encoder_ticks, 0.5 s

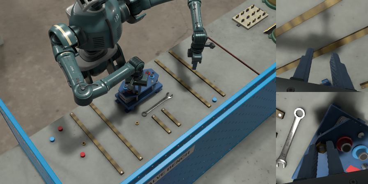R joints 82 18 -91 110 -98 89 141, 359 -8 950, 0 0 -100, -75 -66 0, 17. L joints 112 65 -125 105 96 -74 86, 432 346 963, 0 0 -100, 76 -65 0, 31. Torso joints 430. Base. Camera 1197 -698 2364, -47 39 -80, 64 77 0
2985,2258,1012,3301,932,3064,3648,17,3328,2787,631,3246,3136,1202,3025,31,430,0,0,2048

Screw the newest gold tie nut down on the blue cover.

2969,2257,1029,3300,921,3081,3978,0,3327,2787,631,3246,3135,1202,3025,31,430,0,0,2048
